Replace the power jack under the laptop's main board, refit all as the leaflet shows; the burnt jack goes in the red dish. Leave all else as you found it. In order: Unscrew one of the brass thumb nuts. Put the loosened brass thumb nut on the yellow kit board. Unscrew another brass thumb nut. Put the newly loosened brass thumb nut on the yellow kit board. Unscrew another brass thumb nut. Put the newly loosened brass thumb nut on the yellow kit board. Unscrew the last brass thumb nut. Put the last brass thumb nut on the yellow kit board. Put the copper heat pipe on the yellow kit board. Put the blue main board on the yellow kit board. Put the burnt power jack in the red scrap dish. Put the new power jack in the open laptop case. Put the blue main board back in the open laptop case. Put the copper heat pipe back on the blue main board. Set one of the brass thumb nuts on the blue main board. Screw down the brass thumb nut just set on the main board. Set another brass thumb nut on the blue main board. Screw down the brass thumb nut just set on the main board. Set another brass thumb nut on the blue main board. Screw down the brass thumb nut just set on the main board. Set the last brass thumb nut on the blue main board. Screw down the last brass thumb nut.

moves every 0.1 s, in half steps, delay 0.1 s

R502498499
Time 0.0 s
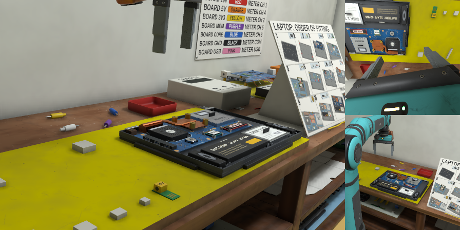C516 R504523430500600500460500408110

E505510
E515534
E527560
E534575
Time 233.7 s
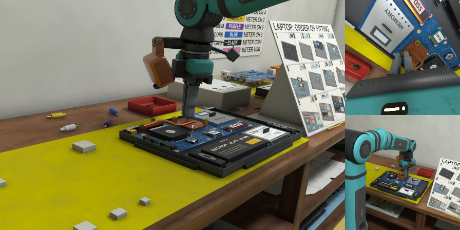C516 R516563470500600500512500401010

R502498498500636500500
R502498498500636500500
R501498497500636500500
R500498497500636500500
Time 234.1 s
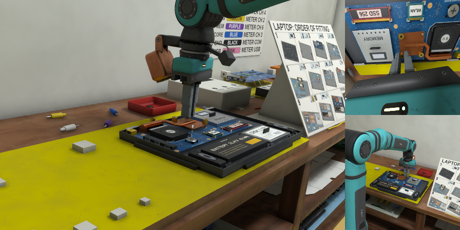C516 R516563470500600500434500425010

R501498499500636500500
R501498498500634500500
R501498498500636500500
R502498498500634500500
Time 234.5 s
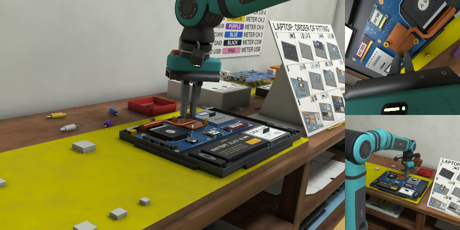C516 R516563470500600500400500498010

R502498498500636500500
R501498498500636500500
R501498497498636501500
R500498497498634501500
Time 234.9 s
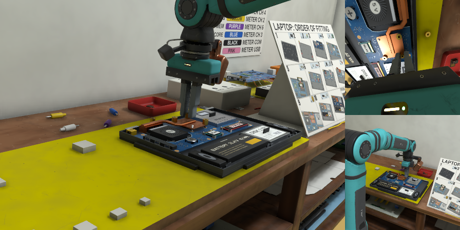C516 R516563470500600501432500573010

R501498498499634502500
R501498498500630500500
R500498498500622500500
R502498498498594500500
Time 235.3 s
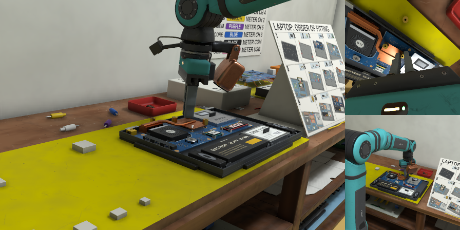C516 R516563470500600500515500599010

R502498498498554500500
R501498497498522501500
hold
hold
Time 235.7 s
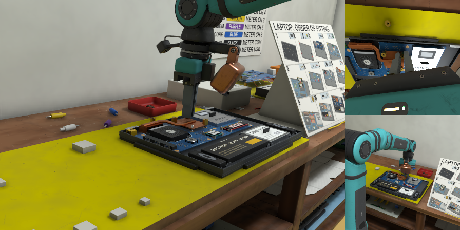C516 R516563470500600500539500592010

hold
R501498497500500500510
R501498497500500500507
hold
hold
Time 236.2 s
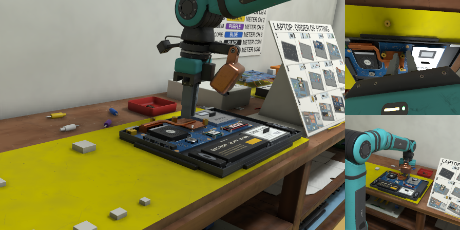C516 R516563470500600500539500592017

R502498499500486500500
R502496499500462500500
R502496499500430500500
R499496498500398500500
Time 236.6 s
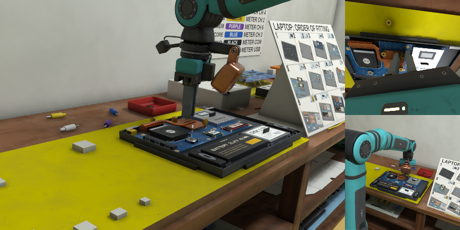C516 R516563470500600500526500597017

R500498498502378500500
R500498498502368500500
R502498498502366500500
R503498499500366500500
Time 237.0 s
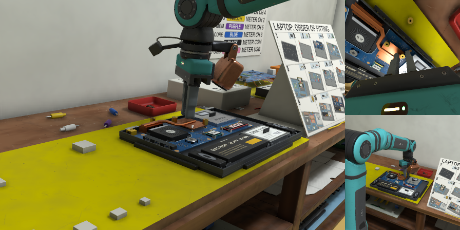C516 R516563470500600500454500589017

R501498498500366500500
R501498499500364500500
R502496499501364502500
R502496499501364502500
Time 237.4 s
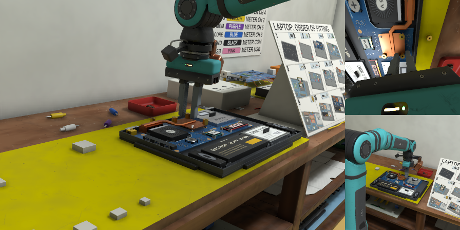C516 R516563470500600500403500526017

R502496498500366500500
R500498498500366500500
R501498498500366500500
R501498498500366500500
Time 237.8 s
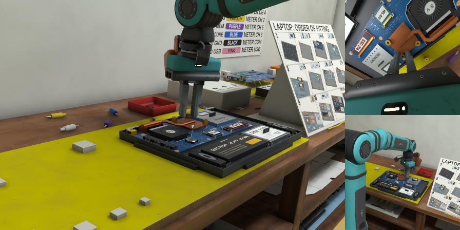C516 R516563470500600500422500438017

R501498498502366501500
R502498499501364502500
R502498499500364500500
R502498499500366500500
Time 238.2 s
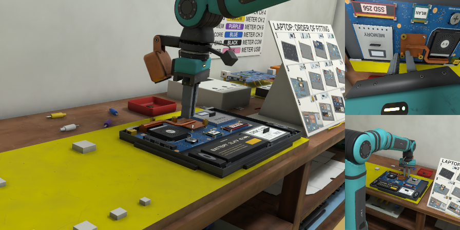C516 R516563470500600501483500401017

R500498498500366500500
R500496498500366500500
R501496498500364500500
R503498499500366500500
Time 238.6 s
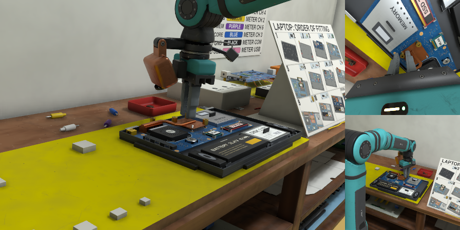C516 R516563470500600500561501421017

R501498499500366500500
R502498499500366500500
R501498497500364500500
R502498500500372500500
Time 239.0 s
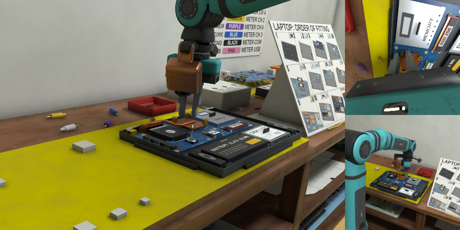C516 R516563470499600500600501491017

R502498498502392500500
R500498498502422498482
R501498498501456498500
hold
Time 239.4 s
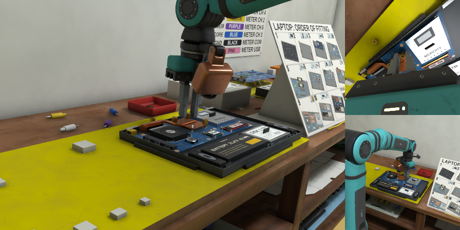C516 R516563470500600500586500551011

R501498498500496500500
R501498498500514500500
R501498498500548500500
R501498498500586500500
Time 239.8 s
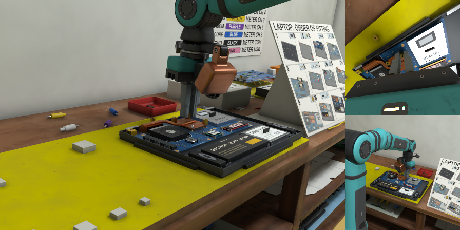C516 R516563470500600500589500546011

R501498498502614501500
R501498498500628500500
R500498498500634502500
R502498498500636502500
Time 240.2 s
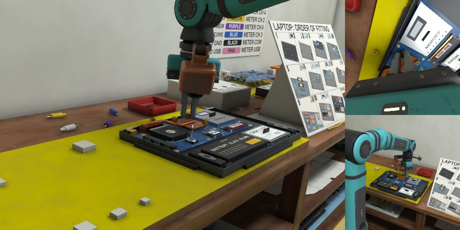C516 R516563470500600500599500485011

R502498499501636502500
R502498499500636500500
R502496499500636500500
R501496498500634500500
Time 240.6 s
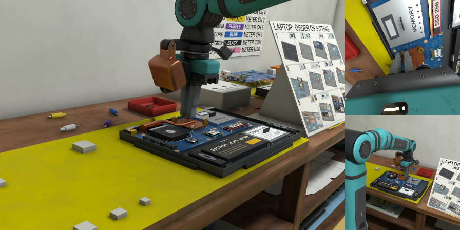C516 R516563470500600500555500416010

R501496498500634500500
R502496499500636500500
R502496498500636500500
R502496498500636500500
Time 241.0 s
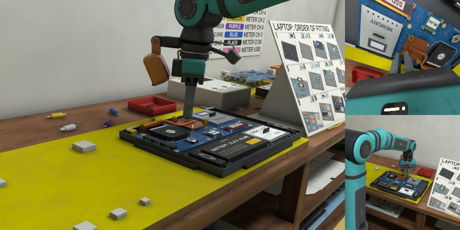C516 R516563470500600500475500403010

R501496497500636500500
R502496496500636500500
R503496497500636500500
R502496497500634500500
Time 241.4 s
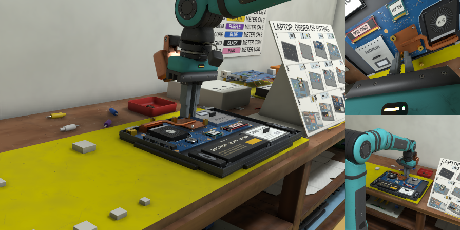C516 R516563470500600500411500454010

R501496496500634500500
R501496496500636500500
R502496496500636500500
R501496498498636500500
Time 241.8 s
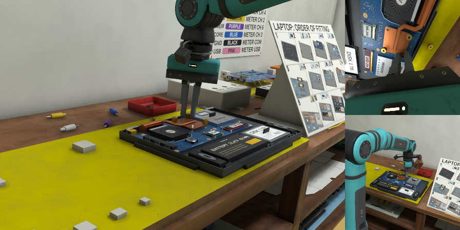C516 R516563470500600501406499535010

R501496497498636501500
R500496497498636501500
R500496497498636499500
R499496497498632499500
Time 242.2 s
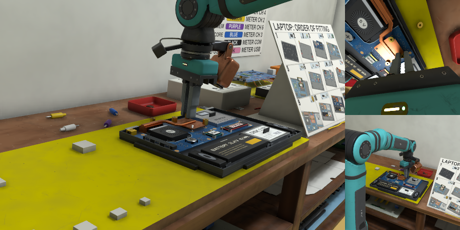C516 R516563470500600500463499593010

R501496498500624500500
R500496498500602500500
R500496498500562500500
hold
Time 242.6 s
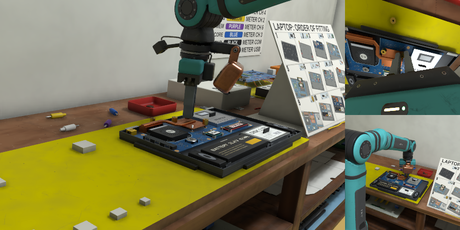C516 R516563470500600500536500593010

hold
hold
R499496498501500502510
R499496498501500502507
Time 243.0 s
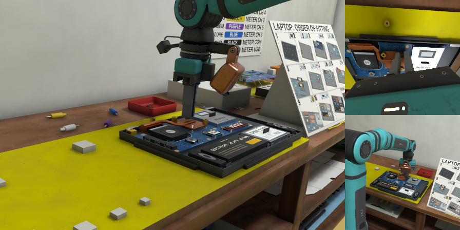C516 R516563470500600500539500592010

hold
hold
R502498499500496500500
R502498499500468500500
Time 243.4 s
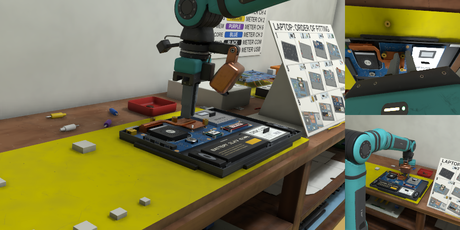C516 R516563470500600500538500593017

R502498499500432500500
R501498497500398500500
R501498498500378500500
R502498498500368500500
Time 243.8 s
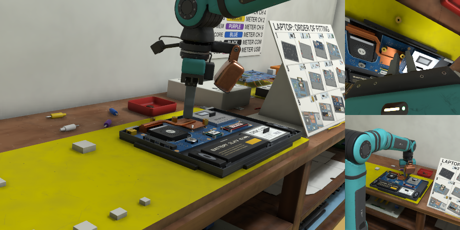C516 R516563470500600500487500599017

R502498498500364500500
R501496498502364501500
R501496498502364501500
R501496499501366501500
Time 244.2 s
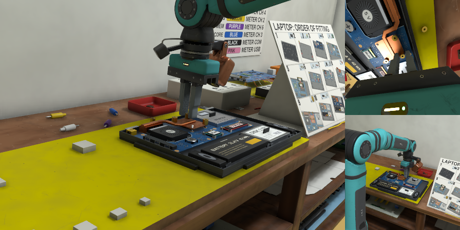C516 R516563470500600500412500548017

R502498499500366500500
R502498499500364500500
R502498498500364500500
R502498498502364500500
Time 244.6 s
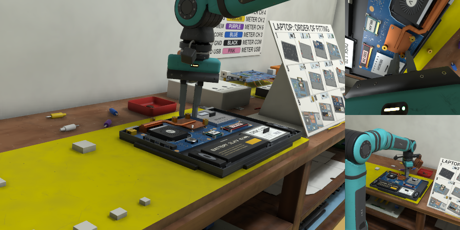C516 R516563470500600500403500477017

R500498498502364500500
R501498498500364500500
R501498498500364500500
R502498499500366500500
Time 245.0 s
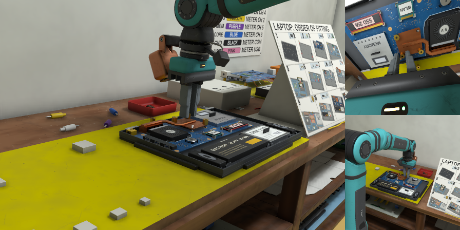C516 R516563470500600500461500408017

R502496499500366500500
R502496499500364500500
R500498500500364500500
R500498498500364500500
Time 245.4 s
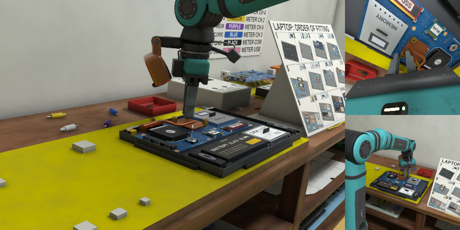C516 R516563470500600501533501405017

R501498498500364500500
R501498498500364500500
R501498499500366500500
R502498499500366500500
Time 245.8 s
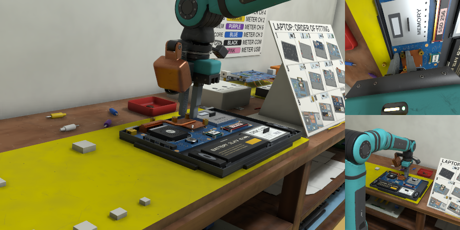C516 R516563470499600501592501461017

R502498499499366498500
R502498498500372498500
R500498498500382500500
R500496498500416500500
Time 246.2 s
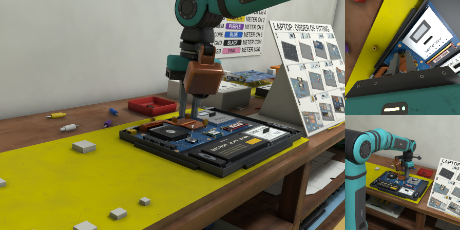C516 R516563470500600500589500545017

hold
hold
R501498498500498500482
hold
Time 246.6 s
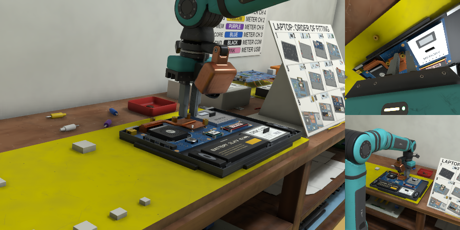C516 R516563470500600500584500555012

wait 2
R501498498500504500500
R501498498500530500500
R501498498500568500500
R501498498500602500500
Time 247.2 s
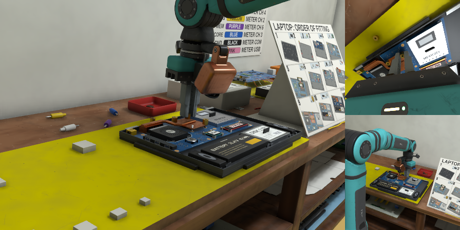C516 R516563470500600500592500540011

R501498498500622500500
R500498498500632500500
R502498498500636500500
R502498498500636500500
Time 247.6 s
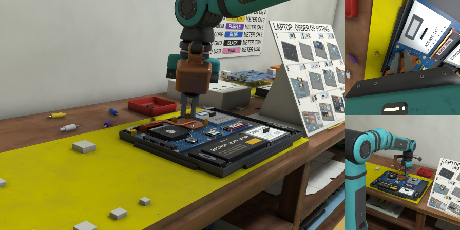C516 R516563470500600500597500474011

R501498497500634500500
R502498499500634500500
R501498499500636500500
R501498498500636500500
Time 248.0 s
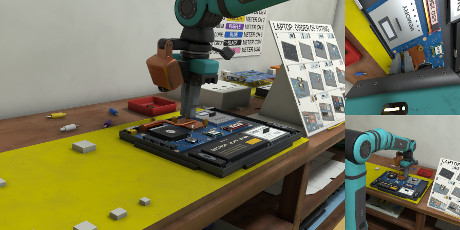C516 R516563470500600500536500407011

R501498498500636500500
R500498498500636500500
R502498498500636500500
R501498498500636500500
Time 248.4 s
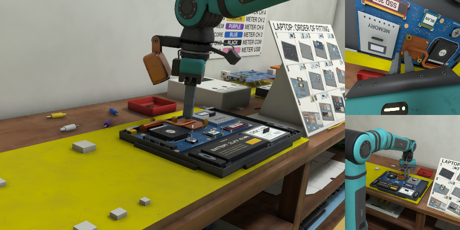C516 R516563470500600500464500407011

R501498497500634500500
R502498499500634500500
R501498498500636500500
R501498498500636500500
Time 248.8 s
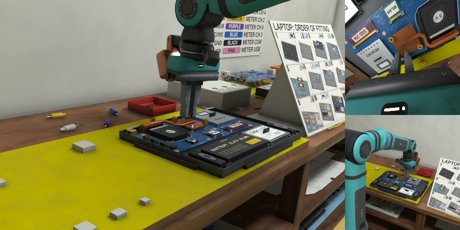C516 R516563470499600500407499463011

R501498498500636500500
R502498498500636500500
R502498498500636500500
R501498497500636500500
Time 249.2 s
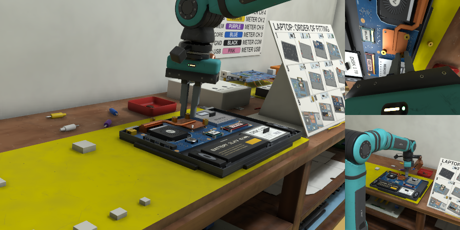C516 R516563470499600500411499545011

R501498497500636500500
R500496497499636501500
R501496498497634501500
R501496498497628501500
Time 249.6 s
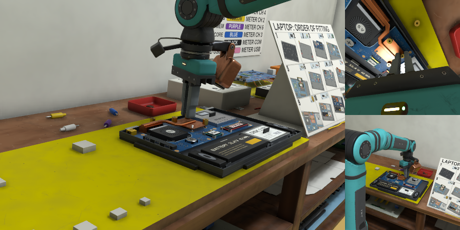C516 R516563470500600500483499599011

R500496498498616500500
R502496498500582500500
R502496498500544500500
hold
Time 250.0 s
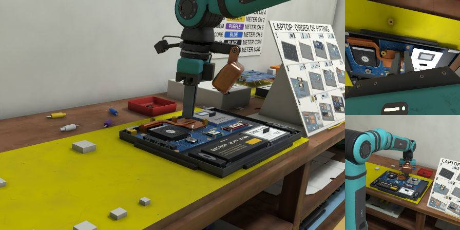C516 R516563470500600500536500593011

hold
hold
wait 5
R501496497500500500510
R501496497500500500507
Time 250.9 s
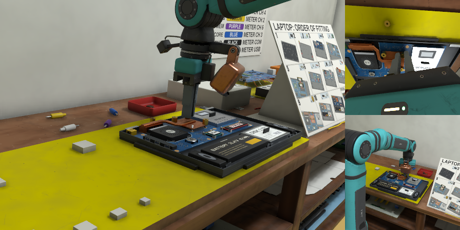C516 R516563470500600500539500592011

R501496497
hold
R501498497500486500500
R502498499500450500500
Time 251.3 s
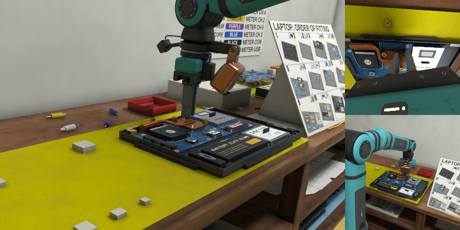C516 R516563470500600500537500593018

R502498499500414500500
R502498499500386500500
R500498498500372500500
R500496498502366500500
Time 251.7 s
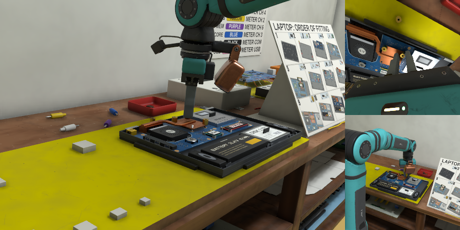C516 R516563470500600500487500599018

R500496498502364500500
R501496498502364501500
R501498498500364500500
R502498499500364500500
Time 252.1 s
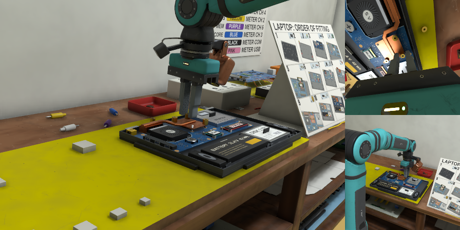C516 R516563470500600500418500557018

R502498499500364500500
R501498498501366502500
R502498498500366502500
R502498498500364500500
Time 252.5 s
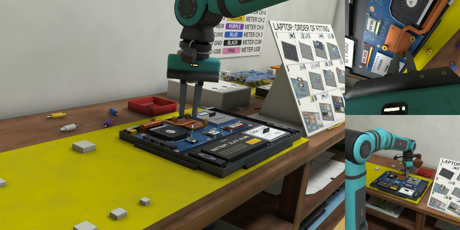C516 R516563470500600500405500467018

R503498499502364501500
R501498498502364501500
R501496499500364500500
R502496499500364500500
